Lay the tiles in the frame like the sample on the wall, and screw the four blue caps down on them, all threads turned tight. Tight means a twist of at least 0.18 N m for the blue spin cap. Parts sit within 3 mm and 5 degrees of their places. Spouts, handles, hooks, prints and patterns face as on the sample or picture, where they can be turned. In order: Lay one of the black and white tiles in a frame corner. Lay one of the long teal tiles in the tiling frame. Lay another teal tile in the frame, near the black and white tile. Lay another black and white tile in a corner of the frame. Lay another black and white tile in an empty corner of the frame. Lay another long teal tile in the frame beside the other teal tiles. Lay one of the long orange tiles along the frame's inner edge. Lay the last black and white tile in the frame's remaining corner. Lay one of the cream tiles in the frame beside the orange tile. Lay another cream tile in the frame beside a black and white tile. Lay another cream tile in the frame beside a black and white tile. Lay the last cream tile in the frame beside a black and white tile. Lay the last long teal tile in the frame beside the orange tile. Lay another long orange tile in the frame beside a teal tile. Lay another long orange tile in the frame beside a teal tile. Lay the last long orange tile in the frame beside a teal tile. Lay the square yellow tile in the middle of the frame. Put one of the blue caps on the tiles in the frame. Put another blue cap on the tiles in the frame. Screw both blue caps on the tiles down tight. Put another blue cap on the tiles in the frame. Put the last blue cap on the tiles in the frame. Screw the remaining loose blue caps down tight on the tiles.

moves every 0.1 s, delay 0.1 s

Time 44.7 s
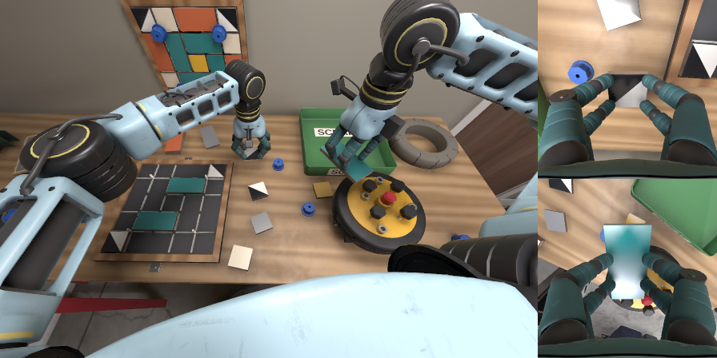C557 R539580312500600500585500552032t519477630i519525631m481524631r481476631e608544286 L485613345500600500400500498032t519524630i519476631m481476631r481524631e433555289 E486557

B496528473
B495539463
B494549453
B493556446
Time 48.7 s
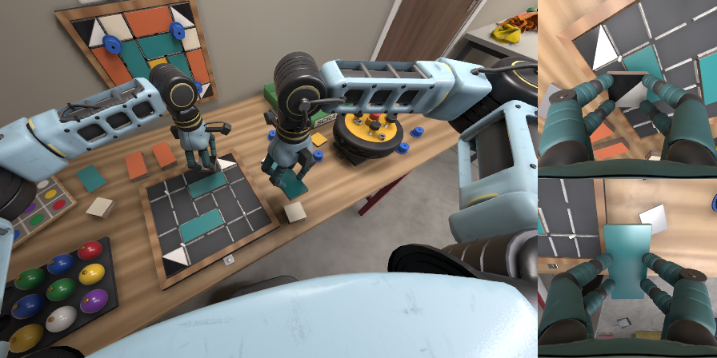C557 R506596311500600500587500550032t519477630i519525631m481524631r481477631e584546308 L451609334500600500511500401032t519524630i519476631m481476631r481524631e400554278 E486557

R449525495e450508516 L452501482499434500500
R449526495501502501500e448511513 L452504481499434501500
R449525495e448508509 L452504482500433501500
R449525495 L453507482500433501500
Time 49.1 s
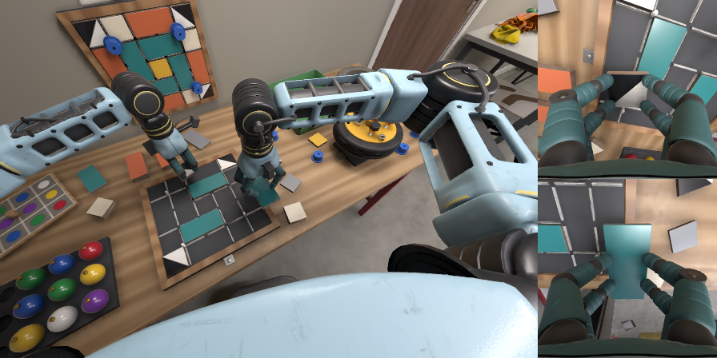C557 R490605310501600499587500549032t519477630i519525631m481524631r481477631e568549314 L436611329500600500574500433032t519524630i519476631m481476631r481524631e390554270 E486557

R453523495 L454509482500434500500
R456521496500501501500 L455511482499435500500
R463518497 L459512484499439500500
R469515497500501501500 L465511486499445501500
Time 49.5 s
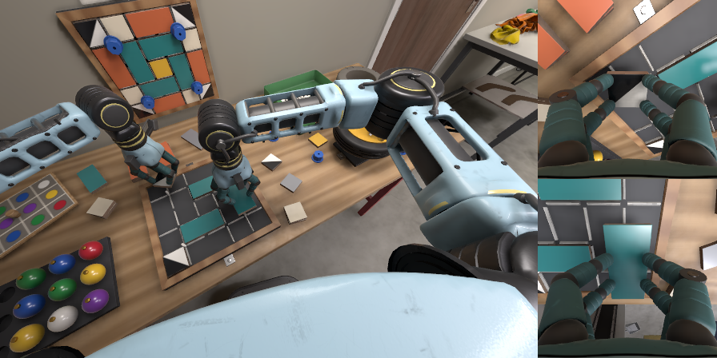C557 R476613309501600500588500548032t519477630i519525631m481524631r481477631e553552316 L421614324501600500600499498032t519524630i519476631m481476631r481524631e382556260 E486557

R477512498501501501500 L474509490500457501500
R484509498 L483506493500470501500
R491505499 L491503495500483501500
hold
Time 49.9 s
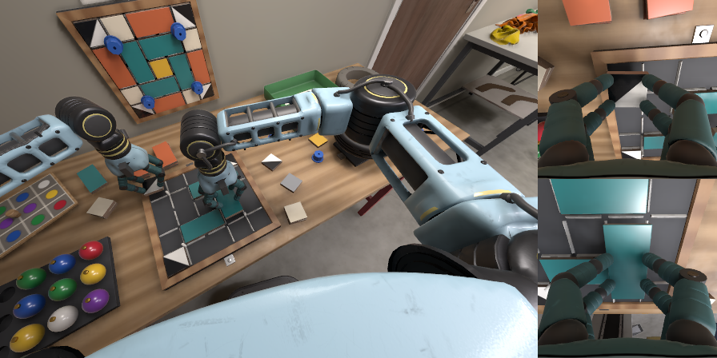C557 R468617309500600500588500547032t519477630i519525631m481524631r481477631e544555315 L413617321500600500590500544032t519524630i519476631m481476631r481524631e378557253 E486557

hold
hold
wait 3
R502499499 L502499500
R504499499 L503499500
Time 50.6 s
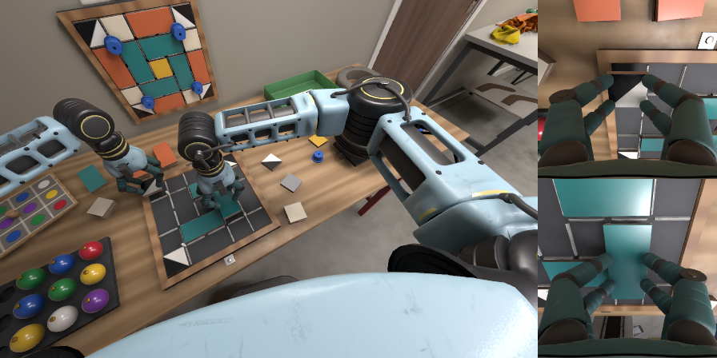C557 R467617309500600500588500547032t519477630i519525631m481524631r481477631e543555315 L412617321500600500589500546032t519524630i519476631m481476631r481524631e377557253 E486557

hold
hold
hold
hold
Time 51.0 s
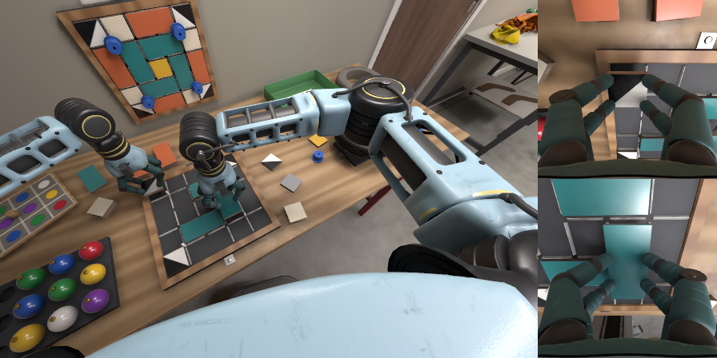C557 R468617309500600500588500547032t519477630i519525631m481524631r481477631e544555315 L412617321500600500589500546032t519524630i519476631m481476631r481524631e378557253 E486557

R501504500 L501503499
R502509500 L501508499
R502514500 L502513499500499500500
R501516499 L502516499
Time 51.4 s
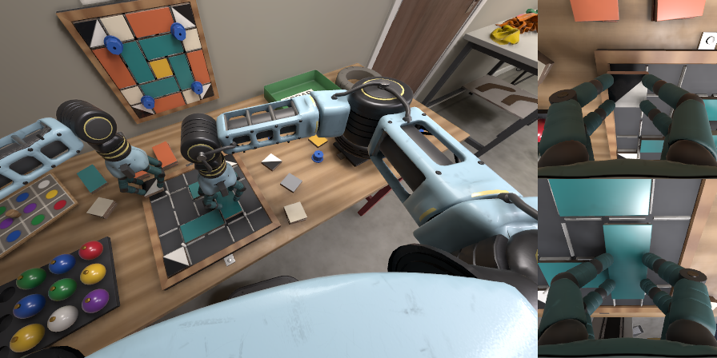C557 R468619309500600500588500547032t519477630i519525631m481524631r481477631e544556315 L412619321500600500589500546032t519524630i519476631m481476631r481524631e378558253 E486557

R501516499 L502516499
R501514499 L501513499
R501510499 L501509499
R501506499 L501506499
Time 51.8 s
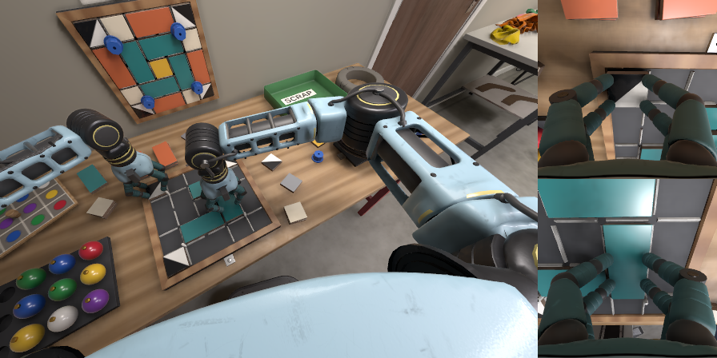C557 R468624309500600500588500547032t519477630i519525631m481524631r481477631e543558315 L412624321500600500588500547032t519524630i519476631m481476631r481524631e378560253 E486557

hold
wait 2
R502500499500500500500t500516494m500472489 Lt500482494i500529488m500529488
Rt500511496i500480493m500479493r500520493 L501499499t500487496i500522492m500522492r500478492
R502499499t500502499i500494498m500493498r500506498 L501498499t500497499i500507498m500507498r500493498
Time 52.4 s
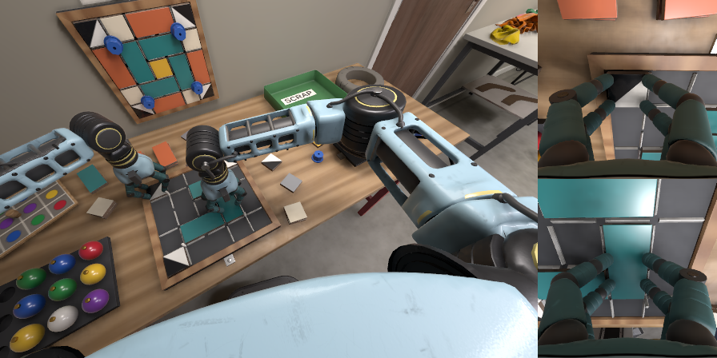C557 R468625309500600500588500547032t519476630i519524631m481524631r481476631e543559315 L412625321500600500588500547032t519524630i519476631m481476631r481524631e378560253 E486557

R501497499t500495501i500503500m500503500r500496500 L501497499t500504500i500496500m500496500r500503500
R501493499t500494501i500505500m500505500r500494500 L501494499t500505500i500494500m500494500r500505500
R502488500t500494501i500506501m500506500r500494500 L501489499t500506501i500493501m500493501r500506501
R505477504500499500500t500497500i500504500m500504500 L499478502t500503501i500496501m500496501r500504501
R511467512500497500500i500502500r500499500 L494469507i500499500m500499500e501488505
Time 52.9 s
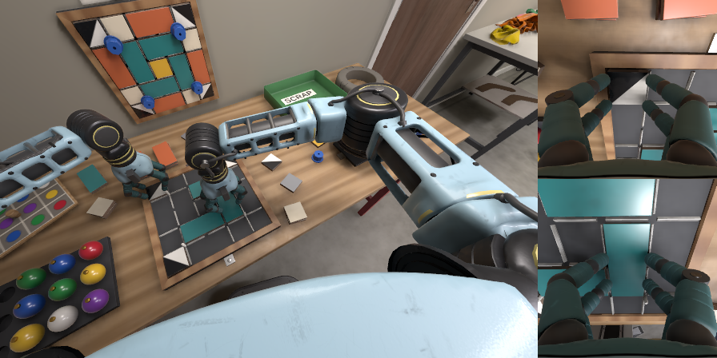C557 R468623309500600500588500547042t519471631i519528631m481528631r481472631e543558315 L412623321500600500588500547042t519529631i519471631m481471631r481528631e378560253 E486557

R523467527500493500500t500501500 L482469519t500499500e504488510
R536473542500490500500 L470474531500499500500e508490516
R545483554500487500500 L460484541r500499500e514494525
R550490560500484500500 L455493545500498500500e518498528
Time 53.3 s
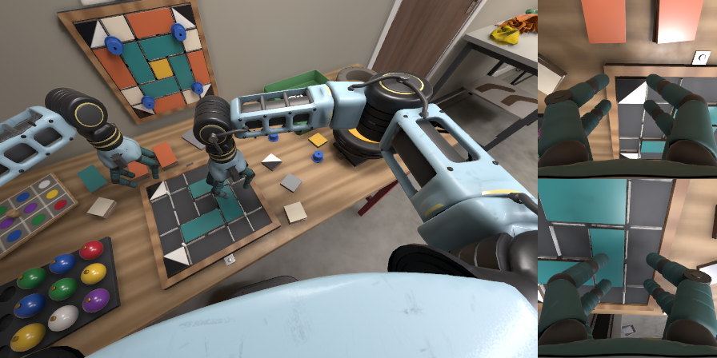C556 R475614318500600500585500553042t519471631i519529631m481529631r481471631e550554316 L406614328500600500588500547042t519529631i519471631m481471631r481530631e379557255 E486557

R552498561500483500500 L457500543e521500529
R551505559500482500500 L462504537501498501500e522501528
R547511553500484500500 L471505527
R541515546501485500500 L480504518
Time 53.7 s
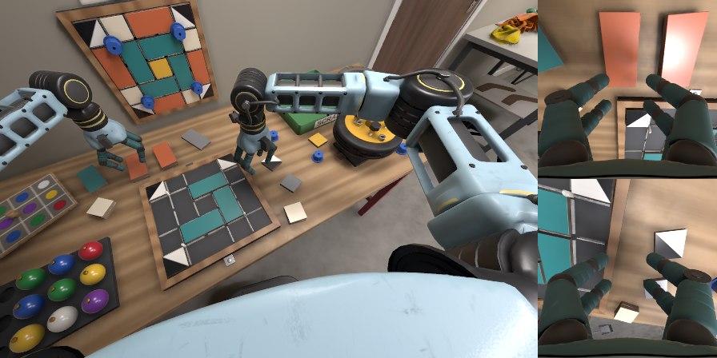C557 R491613336500600499573501568042t519471631i519529631m481529631r481471631e563552315 L393614341501600499587500549042t519529631i519471631m481471631r481529631e385556264 E486557

R531514535501488499500 L488502510
R521510524501492499500
R512506513 L498500501
R506503505501498500500
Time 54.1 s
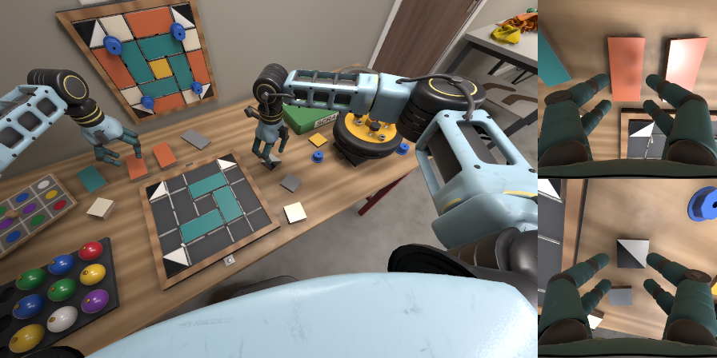C557 R500617347500600499564500576042t519471631i519530631m481529631r481471631e569554314 L389615345500600500587500549042t519529631i519471631m481471631r481529631e388556268 E486557

R503501501
hold
hold
hold
R500507499500502500500 L500507500
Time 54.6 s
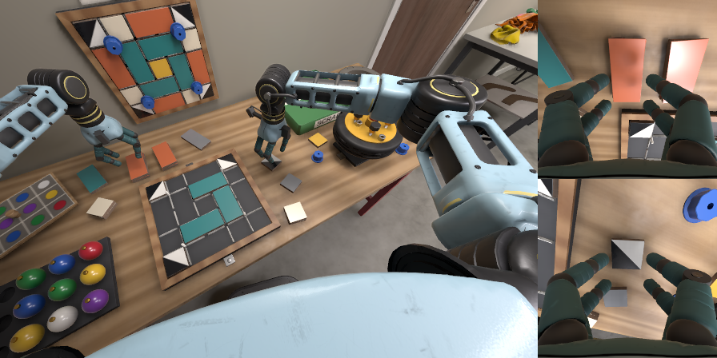C557 R501618348500600500564500577042t519471631i519530631m481529631r481471631e570554314 L389615345500600500587500549042t519529631i519471631m481471631r481529631e388556268 E486557

R500514499500504500500 L499515501
R500522499500505500500 L499523501
R500525499500504500500 L499526501
R500522499 L500523500
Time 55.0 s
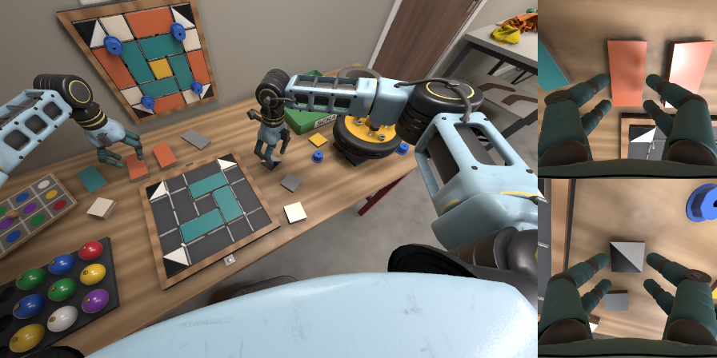C557 R501621348500600500566500575042t519471631i519530631m481529631r481471631e569556314 L389619345500600500587500550042t519529631i519471631m481471631r481529631e389558269 E486557

R500518499t500505500i500496500m500496500r500504500 L501518499t500495500i500505500m500505500r500494500
R500511499 L501510499
Rt500505500i500496500m500496500r500504500 L501506499t500495500
R501503499t500503500i500496500m500496500r500504500 Lt500497499i500504499m500504499r500495498
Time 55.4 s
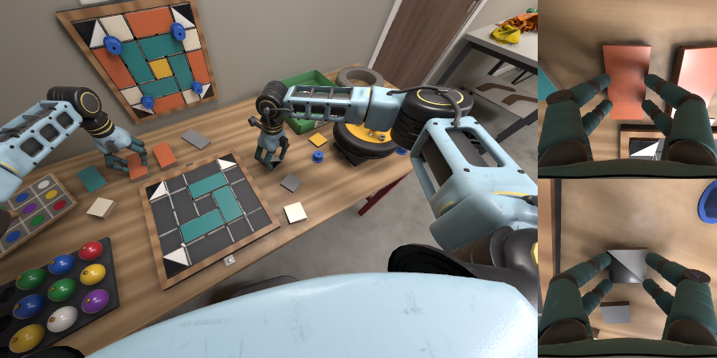C557 R501628348500600500567500574037t519475631i519527631m481527631r481473631e568558314 L389625346500600500587500549036t519526631i519474631m481474631r481526632e390560269 E486557

L500502498500499500500t500489497i500516495m500516495r500483494
Rt500509498i500487497m500487497r500513497 Lt500483494i500527490m500527490r500473489
Rt500516495i500477492m500477492r500522492 Lt500482494i500528489m500528489r500472489
Rt500517494i500475491m500475491r500524491 Lt500483494
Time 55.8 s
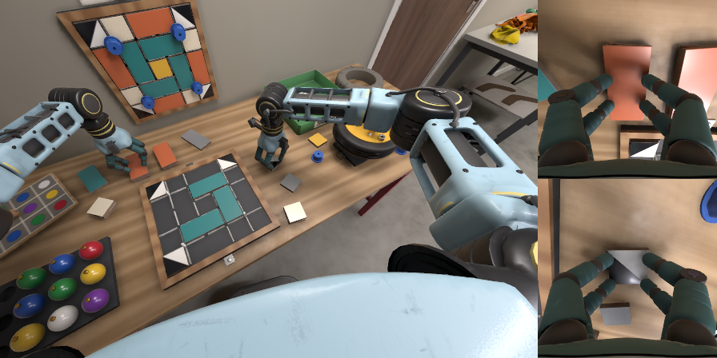C556 R501628349500600500567500574032t519477631i519525631m481525631r481477631e568559314 L388625346500600500587500550032t519523631i519475631m481475631r481523631e390561270 E486557

Rt500516495i500477492m500477492r500522492 Li500527490m500527490r500473489
R501500499t500515495i500479493m500479493r500520493 L501501499i500526490m500526490r500474490
R501495499t500514495i500480493 L501497499t500484494
R501486499m500480493r500519493 L501490499
R500472499r500519494 L500477499
R500460499i500480494 L500466498
R501459498 L501465498
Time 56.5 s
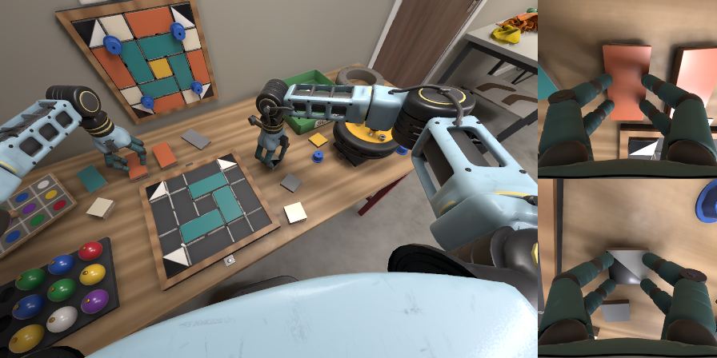C557 R501625348500600500567500574032t519477631i519525631m481525631r481477631e569557313 L389623346500600500586500550032t519523630i519475631m481475631r481523631e390560269 E486557

R501467498 L501471498
R501480499 L502482499t500483494i500527490m500527490r500473489
hold
R501495500 L501496499
